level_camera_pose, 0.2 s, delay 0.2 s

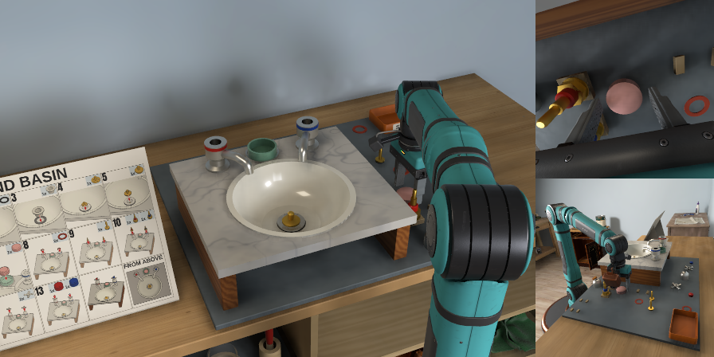R 287 882 1181, 0 100 0, -35 0 94, 66. Camera 924, -2 58 81, 100 3 0
R572720545500600500465500594066

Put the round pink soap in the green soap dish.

R572718545500600500465500594044
